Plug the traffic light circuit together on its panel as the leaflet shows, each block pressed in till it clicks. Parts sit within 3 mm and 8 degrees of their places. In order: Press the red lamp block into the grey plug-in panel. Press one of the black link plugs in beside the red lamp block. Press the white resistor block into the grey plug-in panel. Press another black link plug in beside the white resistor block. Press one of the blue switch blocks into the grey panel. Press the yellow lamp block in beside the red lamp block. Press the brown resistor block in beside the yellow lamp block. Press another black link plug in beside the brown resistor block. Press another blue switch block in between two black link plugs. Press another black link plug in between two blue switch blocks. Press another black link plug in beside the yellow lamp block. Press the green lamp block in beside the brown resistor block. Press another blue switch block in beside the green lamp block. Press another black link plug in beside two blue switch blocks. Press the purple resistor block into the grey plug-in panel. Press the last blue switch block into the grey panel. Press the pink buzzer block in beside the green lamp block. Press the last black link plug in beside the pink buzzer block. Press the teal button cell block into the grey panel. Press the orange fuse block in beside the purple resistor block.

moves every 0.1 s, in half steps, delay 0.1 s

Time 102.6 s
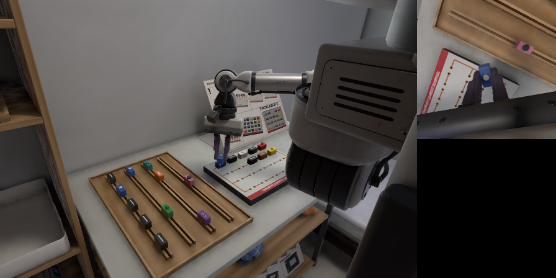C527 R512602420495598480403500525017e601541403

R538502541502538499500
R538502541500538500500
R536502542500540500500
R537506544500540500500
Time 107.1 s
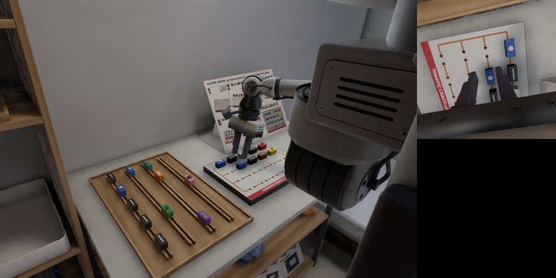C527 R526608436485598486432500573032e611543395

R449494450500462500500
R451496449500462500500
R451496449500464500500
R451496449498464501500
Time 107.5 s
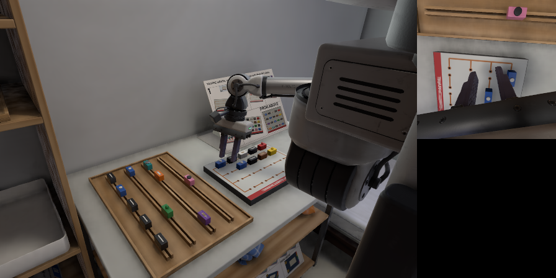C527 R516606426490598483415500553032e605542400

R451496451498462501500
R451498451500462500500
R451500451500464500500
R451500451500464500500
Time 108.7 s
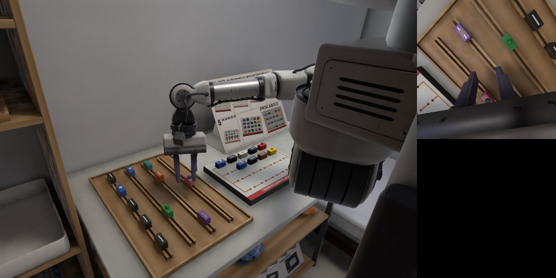C527 R487607397504598480402500480032e573543417

R452510453500462500500
R452510453500462500500
R451510451500464500500
R444514445500470500500
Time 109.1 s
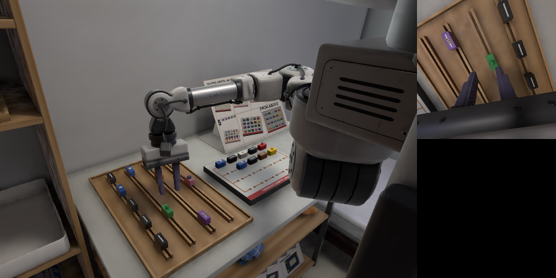C527 R476609385510598483413500452032e557544420

R438522440500476500500
R452532453500486500500
R471534471
R489522489
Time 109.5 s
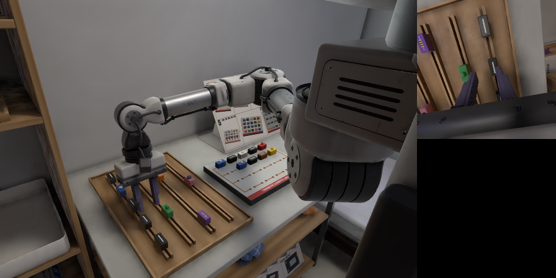C527 R465613374513598485422501437032e539547421

hold
R500502500
R500500500
R500502500
R500514500
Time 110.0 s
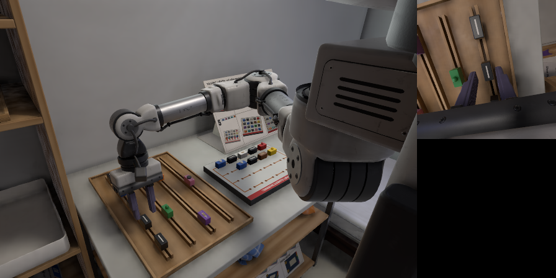C527 R463616373513598485422500437032e537548421

R500526500
R499530498
R500526500
R500518500
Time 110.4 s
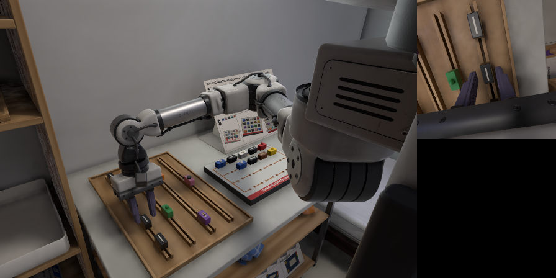C527 R463620373513598485422500437032e537551421

R500510500
hold
R500502500
R500500500498500501468
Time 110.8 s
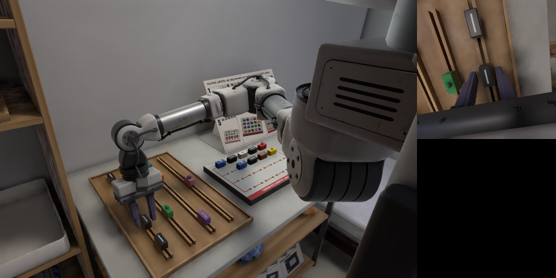C527 R463623373513598485422500437032e536552421

hold
R500500500
hold
hold
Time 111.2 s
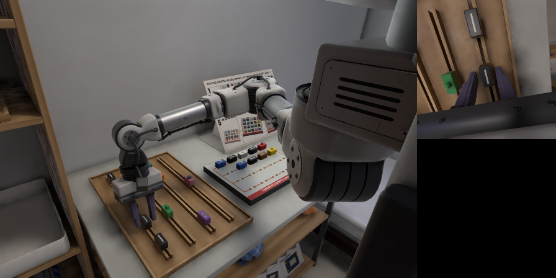C527 R463623373513598484422500437025e537552421

hold
R500496500
R500478500
R502456501
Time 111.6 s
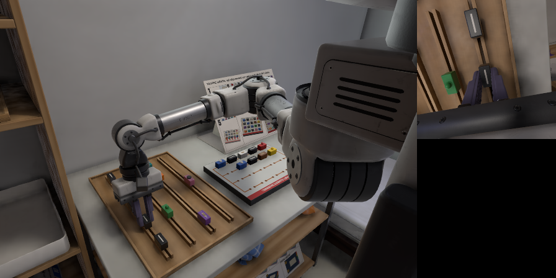C527 R463622373513598484422500437017e537552421

R509434510500506500500
R518424520502514499500
R529436531500524500500
R540458539500532500500
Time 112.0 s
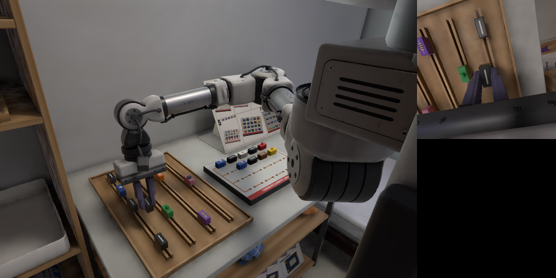C527 R465609375511598484418500442017e541546421

R544476546500538500500
R546486548500538500500
R546490548500538500500
R546492548500538500500
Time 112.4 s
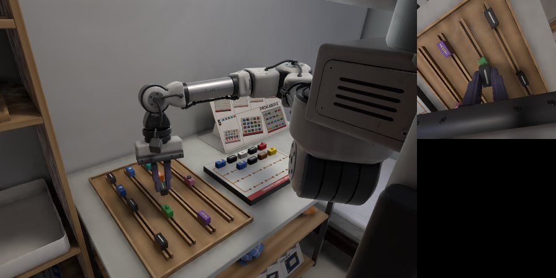C527 R475604385506598481406499465017e556542420

R544492548499536498500
R546494548499536498500
R546494548500536500500
R546494548500538500500
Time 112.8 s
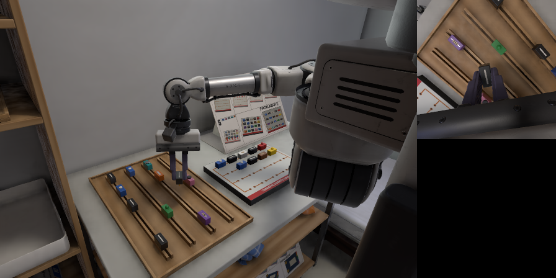C527 R484603394502598480400500491017e571541417

R546496548500538500500
R547498550500538500500
R547498550500536500500
R544498548499536498500
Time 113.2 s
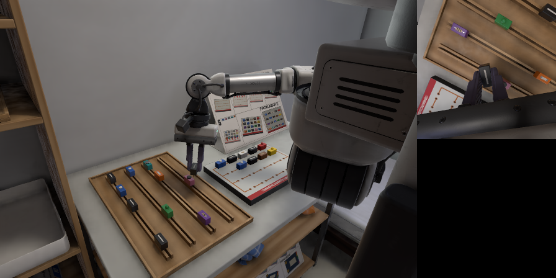C527 R494602404496598480402500518017e585540412

R544500548499538498500
R547502550500538500500
R549504549502538499500
R546506548502536499500
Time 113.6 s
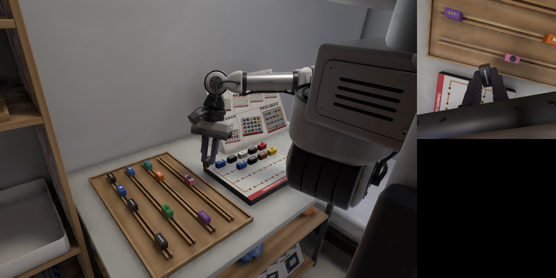C527 R503602414491598482410500544017e596540407

R544506548500536500500
R547506550500536500500
R547512550500538500500
R547522550500536500500
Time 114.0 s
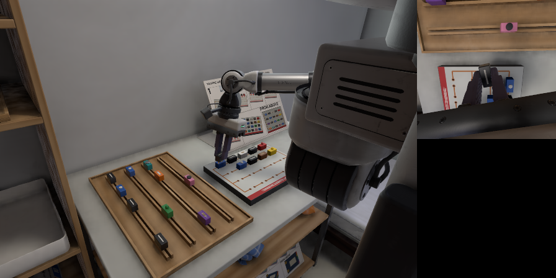C527 R513603424487598485424500566017e604540401

R538542541500528500500
R529558531500518500500
R517556516
R506544507
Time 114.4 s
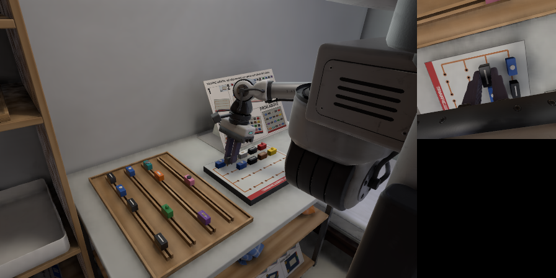C527 R520612432484598487437500578017e609543397

R502524501502500499500
hold
hold
hold
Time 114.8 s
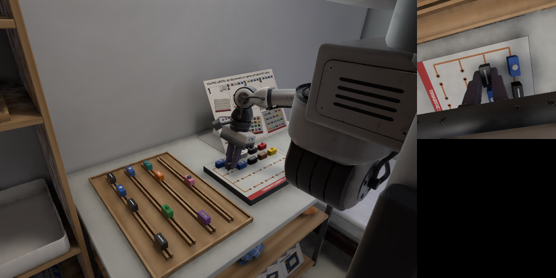C527 R520617433484598488438500578017e609546397

R500502500
R499506498
R499510498
R500512500
R500512500
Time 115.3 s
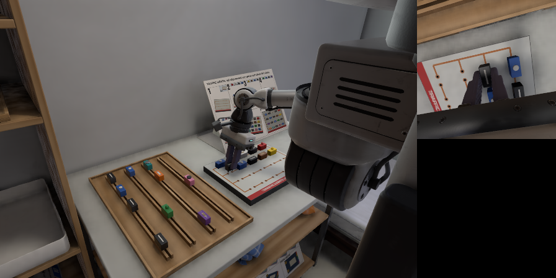C527 R520618432484598488438500578017e609547397

R500512500
R500512500
R500512500
R500512500
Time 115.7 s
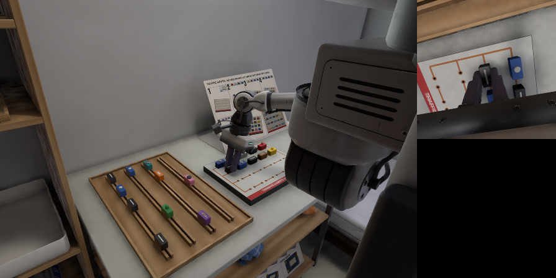C527 R520620432484598488438500578017e609548397

R500512500
R500512500
hold
hold
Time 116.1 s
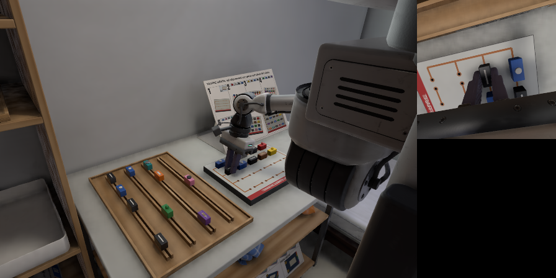C527 R520622433484598487438500578017e608549398

R500502500500500500500
hold
hold
hold
R500500500
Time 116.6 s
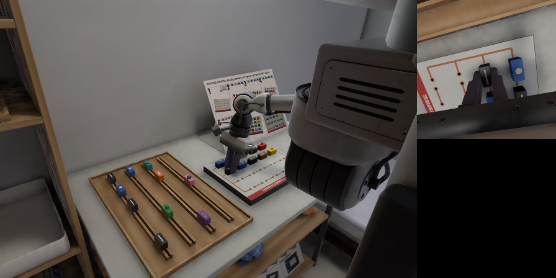C527 R520622433484598487438500578017e608549398

hold
hold
hold
R500500500500500500515
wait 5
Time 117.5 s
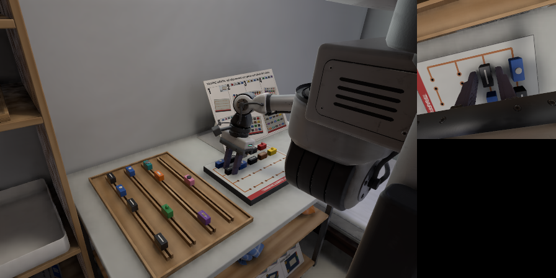C527 R520622432484598487438500578032e608549398

hold
R500484500
R499462498
R492442486500496500500
R481434468500488500500
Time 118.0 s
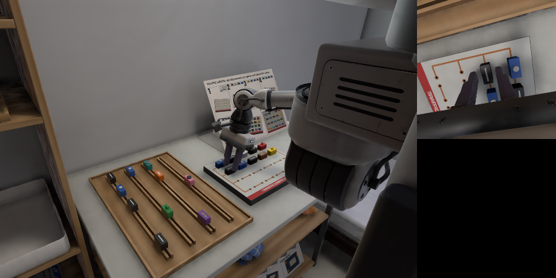C527 R520617432484598487437500578032e609547397

R473446453500476500500
R468468444500466500500
R465484441500462500500
R465492441500462500500
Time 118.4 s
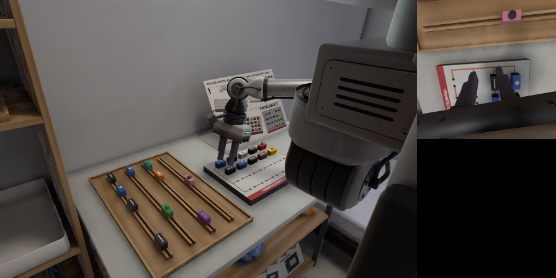C527 R514607422487598485424500565032e607542398

R466494443500460500500
R466496443500460500500
R465498441500460500500
R467498441498462501500
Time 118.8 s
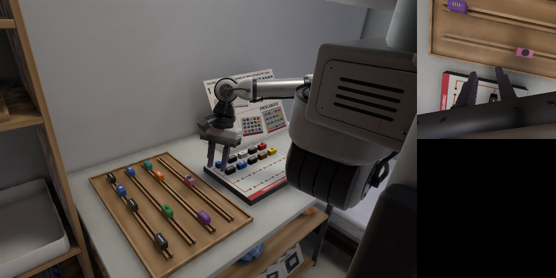C527 R507606410491598482409500541032e602541402

R467498441498462501500
R466500443500460500500
R466500443500460500500
R466502443500460500500
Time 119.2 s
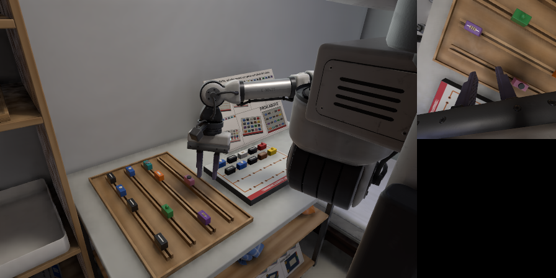C527 R500606398497598481401500514032e594541408

R466502443500462500500
R466504443500462500500
R466504443500462500500
R468506442498460501500
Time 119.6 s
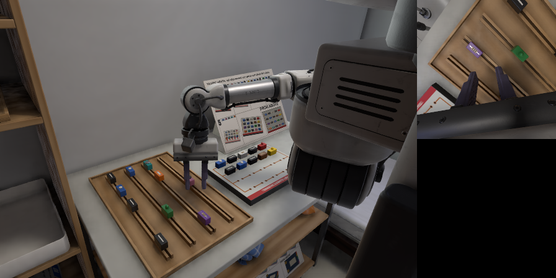C527 R493606387503598481401500487032e583541414

R468508442498460501500
R466508443500460500500
R466508443500462500500
R466510443500462500500
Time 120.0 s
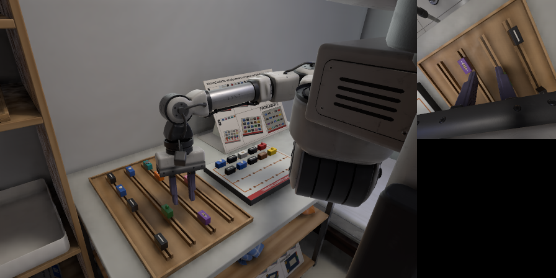C527 R487608375508598482409500459032e568542418

R462514438500464500500
R456520431500468500500
R462528438500478500500
R473536455
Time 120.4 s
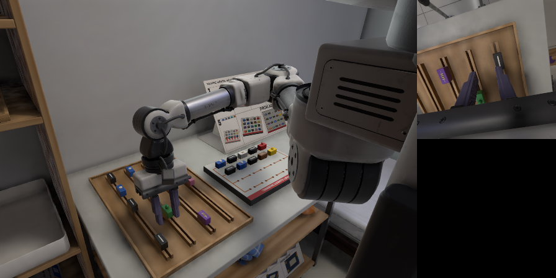C527 R478611362513598484421500438032e549544421

R487528476499498502500
R495514491
hold
hold
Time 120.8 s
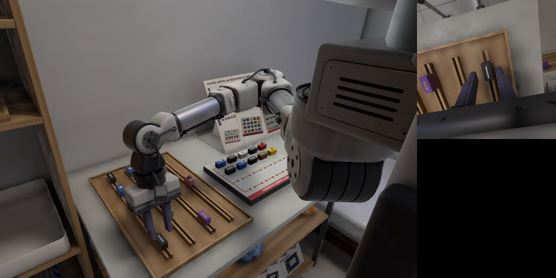C527 R476616357512598484423500437032e540547421

R500514500
R500526500
R500530500
R500524500
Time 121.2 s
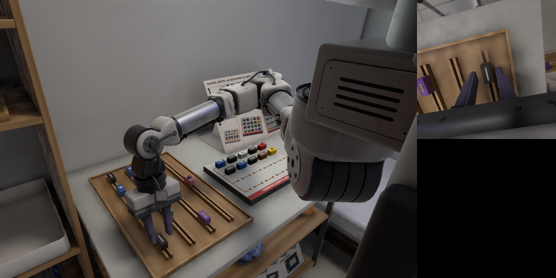C527 R476619357512598484423499437032e540549421

R500518500
R500510500
hold
hold
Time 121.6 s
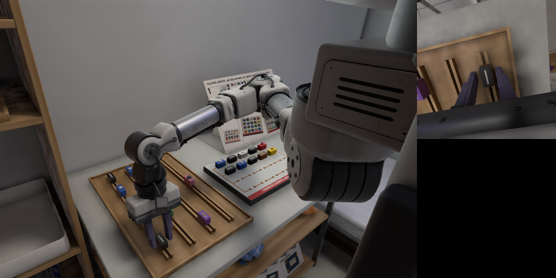C527 R476623357512598484423499437032e540551421

R500500500500500500468
hold
hold
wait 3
R500496500
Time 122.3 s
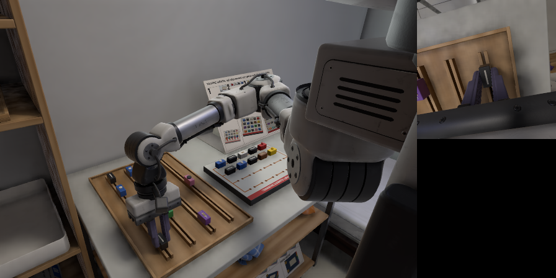C527 R476623357512598484423499437017e540551421

R500478500
R501456504
R509434510500502500500
R520426521500506500500
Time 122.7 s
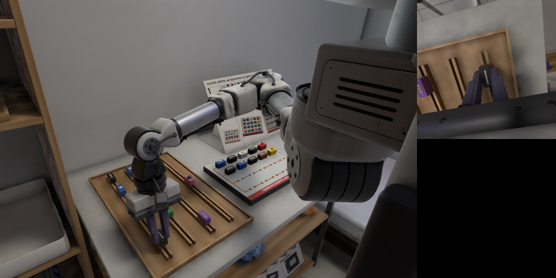C527 R476618358512598484423499437017e541548421

R538438541500516500500
R556460560499524498500
R566478569499530498500e627496488
R572486574499534498500
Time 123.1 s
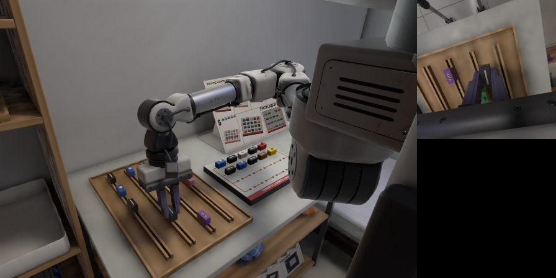C527 R483606365510598483417499445017e555541420

R572490576500538500500
R573490578500538500500
R573490578502538499500
R573492578501538498500
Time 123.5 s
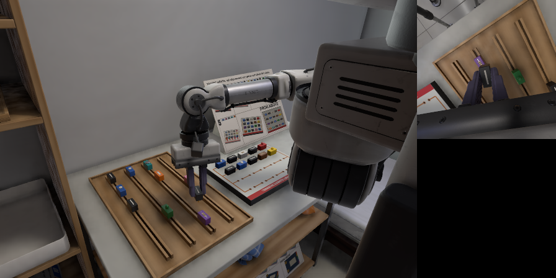C527 R498603380506598481405499468017e583542414

R572492576499538498500
R572494576499536498500
R573496578500536500500
R573496578502538499500
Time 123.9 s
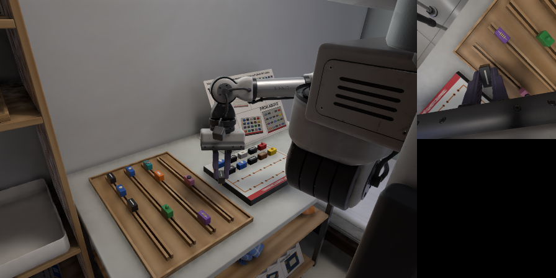C527 R511602394501598480400500491017e603541402

R573498578502538499500
R573498578499538498500
R573502578499536498500
R573502578500536500500
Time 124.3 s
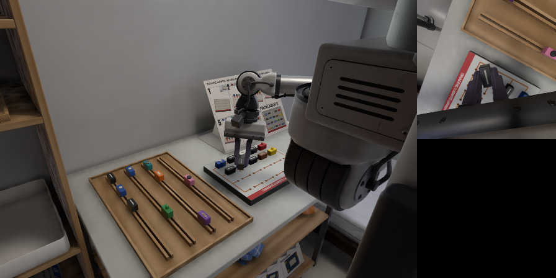C527 R528601412495598480402500521017e615541390

R573504578502538499500
R573504578502538499500
R573506578501538498500
R573506578499538498500
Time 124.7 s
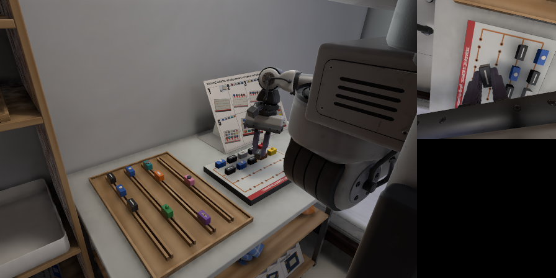C527 R543602428490598482411500546017e621542383

R573506578500538500500
R573508578500536500500
R570514576502532499500
R567522571501528498500
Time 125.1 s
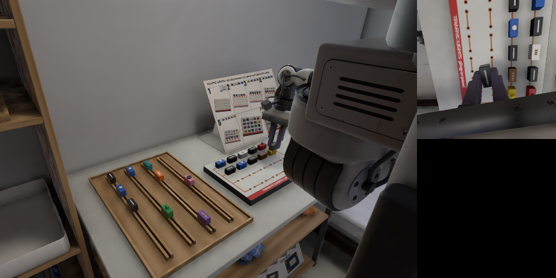C527 R558603444486598485427500568017e622543381

R553540556501518498500
R535558538500510500500
R515558519
R506544507
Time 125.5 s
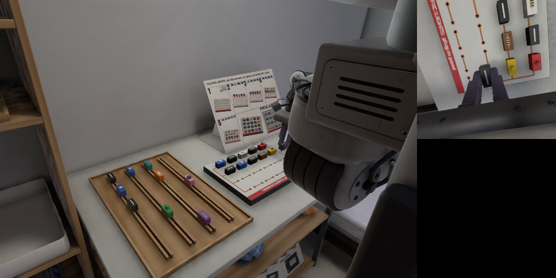C527 R569610456484598487437500578017e621547383

R500522500
hold
hold
hold
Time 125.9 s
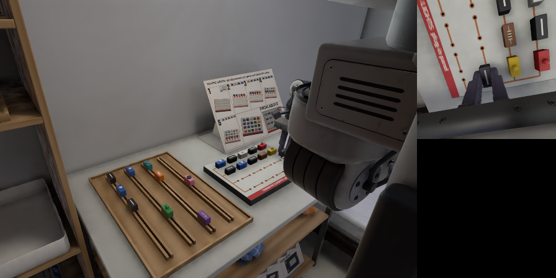C527 R570616457484598487438500578017e621550384

R500502500
R500506500
R498510501
R498512501
R500512500
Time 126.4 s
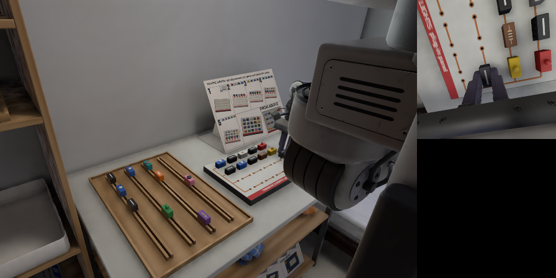C527 R570618457484598487438500578017e621551384

R500512500
R500512500
R500512500
R500512500
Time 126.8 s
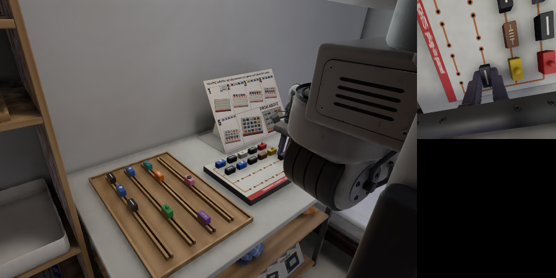C527 R570620457484598487438500578017e620552384

R500512500
R500512500
R500512500500500500500
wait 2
R500502500
hold
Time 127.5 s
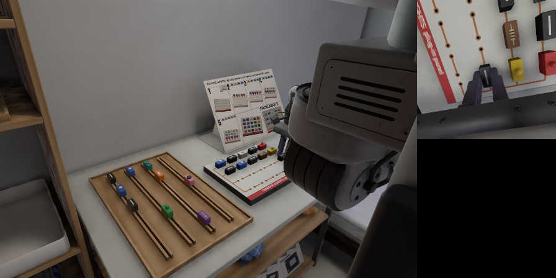C527 R570621457484598487438500578017e620553384

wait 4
R500502500500500500515
hold
hold
hold
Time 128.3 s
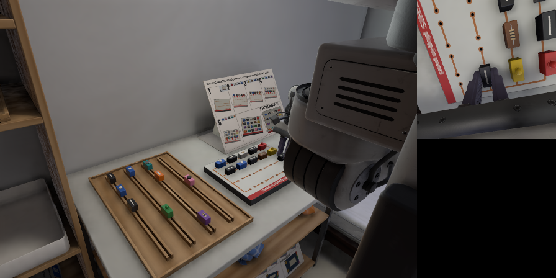C527 R570621457484598487438500578017e620553384

hold
hold
R500490500
R500468500
R494448493500498500500
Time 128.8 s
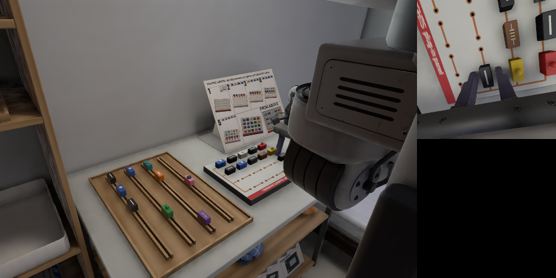C527 R570621457484598487438500578032e620553384

R479436483500496500500
R461442469500488500500
R442460456500478500500
R431478446500468500500
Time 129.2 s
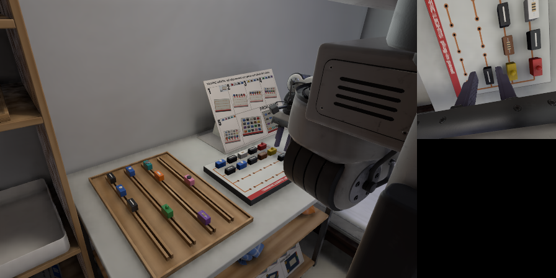C527 R567611454485598487436500577032e621546383

R427490443500464500500
R429494445498462501500
R429496445498462501500
R429496445498462501500
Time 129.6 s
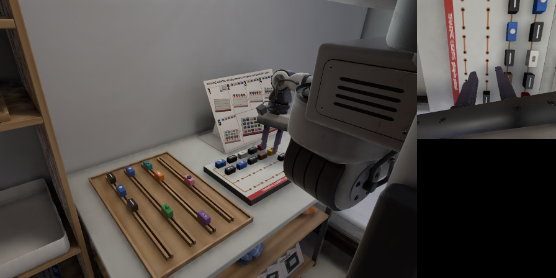C527 R551606442489598484418500558032e620544385

R431496444500462500500
R431496446501462502500
R431498446501462502500
R429500445498462501500
